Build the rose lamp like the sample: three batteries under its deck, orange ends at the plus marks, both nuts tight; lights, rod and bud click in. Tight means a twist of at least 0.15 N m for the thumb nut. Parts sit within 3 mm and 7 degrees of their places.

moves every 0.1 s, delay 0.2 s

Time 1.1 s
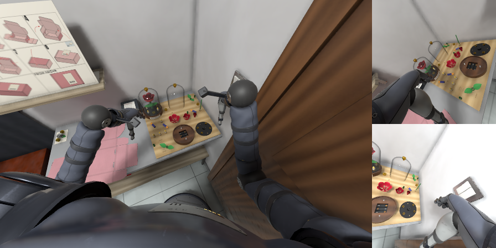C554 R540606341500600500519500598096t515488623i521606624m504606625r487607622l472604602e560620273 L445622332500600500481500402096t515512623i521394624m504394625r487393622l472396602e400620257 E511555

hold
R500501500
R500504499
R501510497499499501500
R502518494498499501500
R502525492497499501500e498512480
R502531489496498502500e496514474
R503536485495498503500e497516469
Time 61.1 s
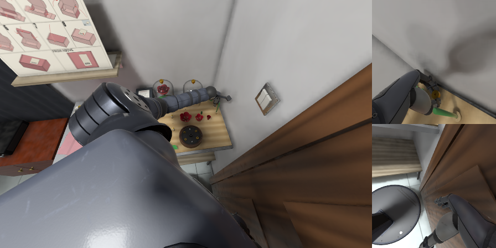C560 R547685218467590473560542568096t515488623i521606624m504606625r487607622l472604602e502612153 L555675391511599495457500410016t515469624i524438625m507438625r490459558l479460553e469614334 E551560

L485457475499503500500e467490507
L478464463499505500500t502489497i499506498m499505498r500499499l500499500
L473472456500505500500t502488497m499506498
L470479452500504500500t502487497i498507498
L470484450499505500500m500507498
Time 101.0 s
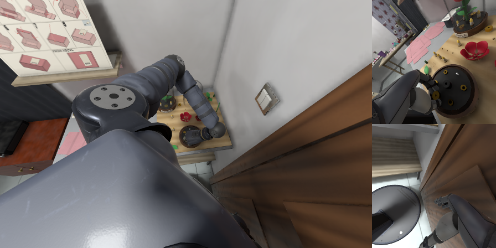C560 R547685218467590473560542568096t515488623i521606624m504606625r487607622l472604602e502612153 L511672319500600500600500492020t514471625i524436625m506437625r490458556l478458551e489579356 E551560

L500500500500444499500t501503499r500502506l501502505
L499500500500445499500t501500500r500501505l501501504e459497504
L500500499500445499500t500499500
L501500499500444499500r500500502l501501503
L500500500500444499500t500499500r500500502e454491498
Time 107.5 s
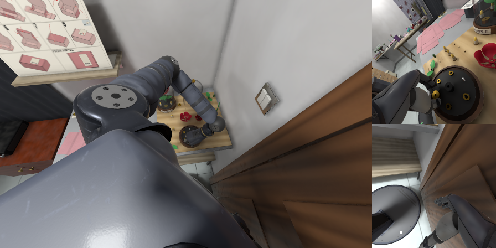C560 R547685218467590473560542568096t515488623i521606624m504606625r487607622l472604602e502612153 L511672319500600500600500506015t515469625i523439626m506440625r490458556l478459551e484581356 E551560

hold
L499500501500499500500
Lt500490497i500505498m500502499r500499500
Lt500496499i500502500m500501500
L499499501t500501500i500499500m500499500r500501500
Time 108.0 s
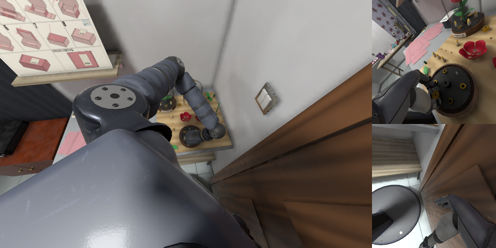C560 R547685218467590473560542568096t515488623i521606624m504606625r487607622l472604602e502612153 L511672319500600500599500485015t515469625i523439626m506440625r490458556l478459551e489580355 E551560

Lt501502500i499498500m500498500r500501500
L500499500500496500500t501502500i500496500m500497500
L500499500500478500500t501503500i500495500m500496500
L500500499500457499500t501504499i500495500m500495500r500501502l500502502
L500500500500447499500t500502499m500496500r500501506l500502505e468499506
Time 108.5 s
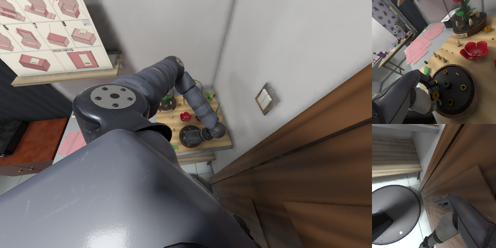C560 R547685218467590473560542568096t515488623i521606624m504606625r487607622l472604602e502612153 L510672319499600500600501491022t515473625i523436626m506437625r490458556l478459551e488580355 E551560

L500500500500445499500i500498500l501502505
L500500500500445499500m500498500l501500503
L500500499500445499500r500500502l501500502e458494502
L500500499500445499500r500500502l500500502
L500500500500445499500r500500502
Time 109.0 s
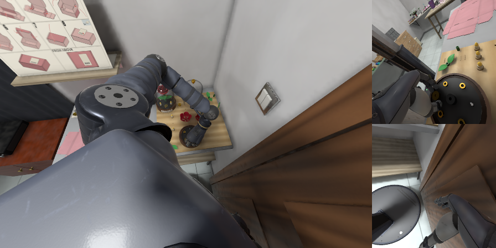C560 R547684218467590473560542568096t515488623i521606624m504606625r487607622l472604602e502612153 L510672319500600501563500578029t515475624i523432626m506432625r490459562l479461556e471580358 E551560

L500500500500445499500r500500502l500500502
L500500500500445499500r500500502e457487494
L500500499500448499500
L500500499500452499500
L500499499500459499500
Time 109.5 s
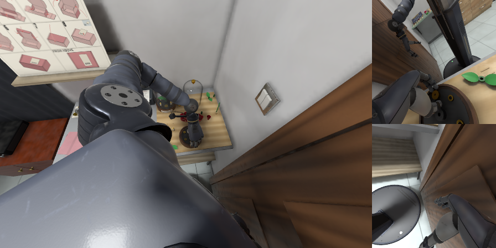C560 R547685218467590473560542568096t515488623i521606624m504606625r487607622l472604602e502612153 L511672319499600501466499594029t515475624i523432626m506431625r490460565l478461559e448576356 E551560

L500499499500469499500
L501500499500476499500
L501500499500478499500
L500499499500478499500e482507489
L500499499500477500500
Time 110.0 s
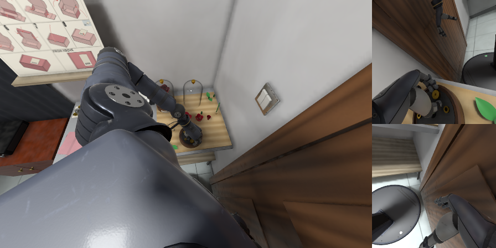C560 R547685218467590473560542568096t515488623i521606624m504606625r487607622l472604602e502612153 L511673319499600500417499555029t515475624i523432626m506431625r490460566l478461559e437571353 E551560

L499500500500476500500
L500500501501476499500
L500500501501476500500
L501500500500473500500
L501501500500464500500
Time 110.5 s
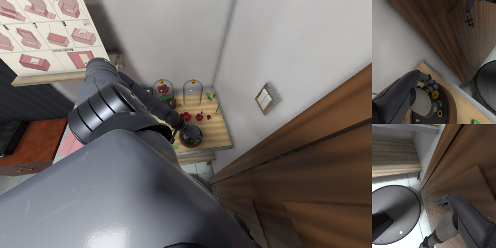C560 R547685218467590473560542568096t515488623i521606624m504606625r487607622l472604602e502612153 L510672319500600500401500515029t515475624i523432626m506431625r490460566l478461559e427576346 E551560

L501500500501453500500
L501500500501447499500
L500501500501447499500t500498501i500504500m500503501
L499501499501465500500t500496501i500506500m500504501
Lt500495500i500506500m500505500
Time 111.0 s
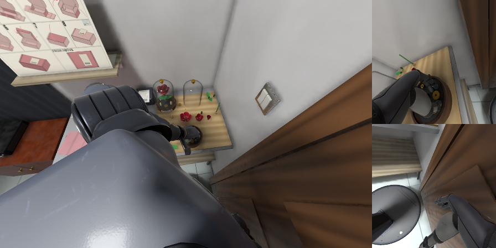C560 R547685218467590473560542568096t515488623i521606624m504606625r487607622l472604602e502612153 L511672319500600500420500440029t515475624i523432626m506431625r490460566l478461559e420591333 E551560

L501501500500498501500t500494500i500506500m500506500
Lt500494500i500506500m500506500
Lt500500499i500501500m500505500
Lt500497499i500503499m500501499
Lt501492498i499505498m500503498
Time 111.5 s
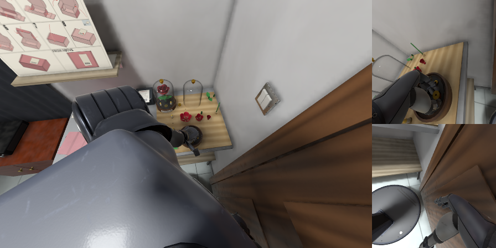C560 R547685218467590473560542568096t515488623i521606624m504606625r487607622l472604602e502612153 L511672319500600500435500424017t515471625i524439626m506439626r490460566l478461559e420600324 E551560

Lt501487497i499507498m500505497r500500497l501500498
Lt501487497
Li499507498r500500497l501499497
Lr500500497
L500500499500502500500m500506498l501500498
L500502500500518500500r500500497l500500498
L500503500500536500500t501488497l500500498
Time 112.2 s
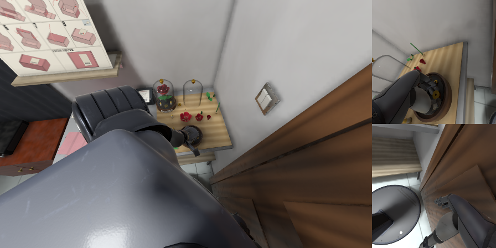C560 R547685218467590473560542568096t515488623i521606624m504606625r487607622l472604602e502612153 L511672319500600500435500424016t515470625i524439626m506439625r490460562l479460556e420600324 E551560

L500503500500544500500t501487497r500499497l500500498
L499503500499544500500l500499498
L499503500499529500500
L499503500500511500500t501487496r500499498l500499498
hold
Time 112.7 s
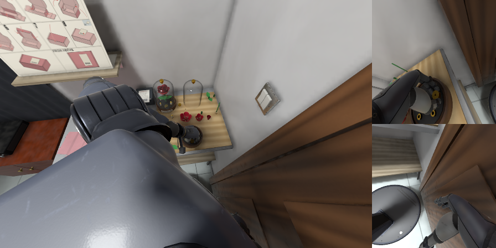C560 R547685218467590473560542568096t515488623i521606624m504606625r487607622l472604602e502612153 L511673319500600501403500474015t515469625i524440626m507439625r490459558l479460553e421585338 E551560

hold
Lr499499499l500499499
L500503500499502501500t501482494i498510496m499508496l500499500
L500503500499515501500t502479493i498511496m499509496
L499503500500527501500
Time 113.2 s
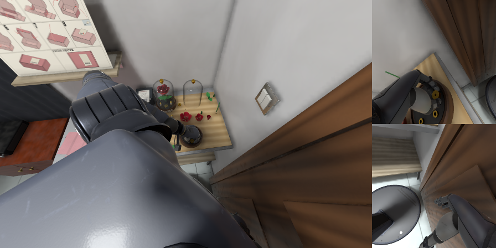C560 R547685218467590473560542568096t515488623i521606624m504606625r487607622l472604602e502612153 L511673319500600501401500484015t515469625i524440626m507439625r490458556l478459551e422583339 E551560

L499503500500530500500t502479493
L499503500499527500500
L499502500499524500500
L499502500500523501500
L499503500500522501500
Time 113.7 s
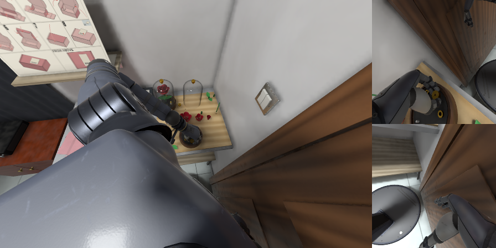C560 R547685218467590473560542568096t515488623i521606624m504606625r487607622l472604602e502612153 L511673319500600500403500525014t515469624i524441625m506440625r490457556l478458551e428576347 E551560

L499503500500522501500e522490514
L499502501500522500500
L499502500500522500500
L499502499499515501500
L499502499499507501500t499479493i498513496r500499500
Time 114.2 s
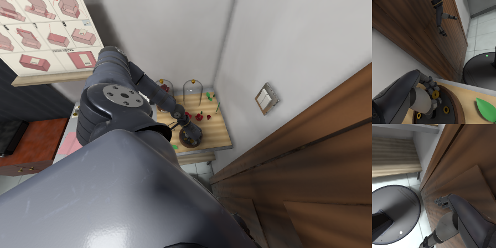C560 R547685218467590473560542568096t515488623i521606624m504606625r487607622l472604602e502612153 L511673319500600501421500561014t517469624i524439626m506440625r490457556l478458551e438571354 E551560

L499502499
hold
hold
L499503499500511500500
L499502499500525500500
